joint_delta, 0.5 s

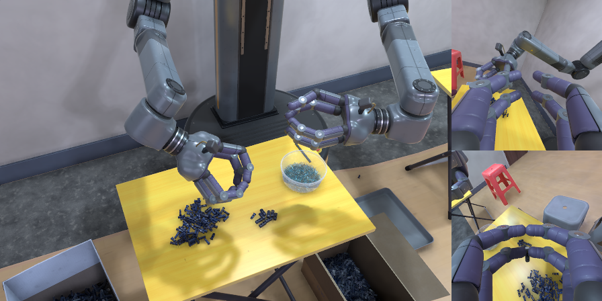R joints -11 23 14 104 73 -74 42, 577 -313 679, 44 67 -60, 68 -68 -26, 0, tips 22 -9 155, 22 7 155, -22 11 156, -22 -11 156. L joints 24 8 -32 75 110 -85 22, 517 -169 792, -38 -92 2, -86 37 35, 20, tips 22 20 176, 22 -19 176, -22 -19 176, -22 20 176. Torso joints 571. Camera 1151 -582 1441, -65 26 -71, 36 93 0

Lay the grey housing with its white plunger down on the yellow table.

R611560298438237466671500t500502499i500499499m500498499r500502498 L500500500500500500500501t500501500i500499500m500500500r500500500
